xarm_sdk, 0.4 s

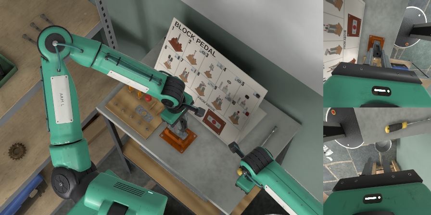R 425 -145 203, -1 1 -100, 100 0 -1, 29. L 455 161 177, 1 -14 -99, -100 -2 0, 24. Base. Camera -24 -319 1857, 26 31 -91, 65 -75 -7
right.set_servo_cartesian([425.5, -144.7, 203.3, -179.3, -0.5, 90.1])
right.set_gripper_position(222)
left.set_servo_cartesian([454.7, 160.8, 177.0, -179.8, -8.2, -88.6])
left.set_gripper_position(182)
base.move(0.0, 0.0, 0.0)

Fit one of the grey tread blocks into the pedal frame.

right.set_servo_cartesian([425.6, -144.4, 203.3, -179.3, -0.5, 90.1])
left.set_servo_cartesian([454.9, 161.1, 140.6, -179.9, -8.1, -88.6])
left.set_gripper_position(4)
base.move(0.2, 0.1, 0.0)
